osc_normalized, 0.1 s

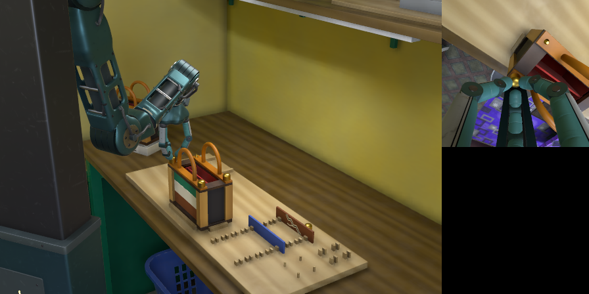R 446 1 179, -1 -1 -100, -51 -86 1, 12, tips 0 -14 153, 13 7 153, -12 7 153. Base. Camera -843 -684 813, 85 36 -39, 38 -92 -1

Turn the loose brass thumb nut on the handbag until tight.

[0.003, -0.002, -0.012, -0.003, -0.003, 0.227, 0.84, 0.000, 0.000, 0.000, 0.000, 0.000, 0.000, 0.000, 0.000, 0.000, 0.000, 0.000, 0.000]
